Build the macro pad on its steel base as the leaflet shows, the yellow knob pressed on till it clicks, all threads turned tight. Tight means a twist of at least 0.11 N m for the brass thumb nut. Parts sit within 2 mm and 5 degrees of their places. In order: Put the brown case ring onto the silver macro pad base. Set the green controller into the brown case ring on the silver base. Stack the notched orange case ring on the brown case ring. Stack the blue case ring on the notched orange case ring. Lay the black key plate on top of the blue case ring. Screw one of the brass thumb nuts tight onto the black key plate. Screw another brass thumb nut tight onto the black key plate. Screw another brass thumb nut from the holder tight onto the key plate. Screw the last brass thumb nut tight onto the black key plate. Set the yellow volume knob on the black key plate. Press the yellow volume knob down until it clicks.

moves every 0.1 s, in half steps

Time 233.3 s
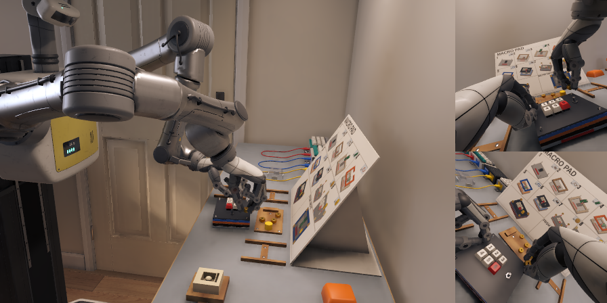C517 R515605464499600500599501515006t517539634i527562636m507560635r488547560e453520389 L509611495543578456412548499000t519451630i526438635m507437636r489456571e475503516

hold
Rt502512496i498491497m499497499 L503520501e512514508
L503514501t492543506e514508518
L498510501t493543505e517504526
L494506502e514502524
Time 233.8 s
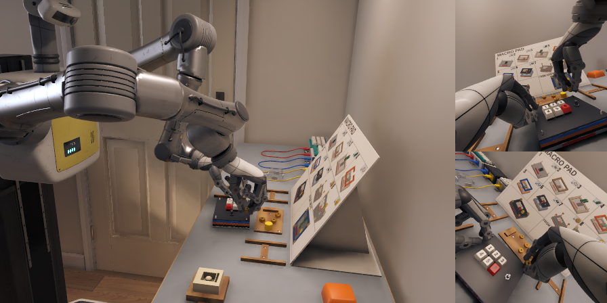C517 R515605464499600500599501515006t517539634i527562636m506560635r488547560e454520389 L509610494543579456412548499002t518456633i526438635m507437636r489456571e476501519

L493502503
L492498501t494537503
hold
hold
L494510502t496527501
Lt496525502
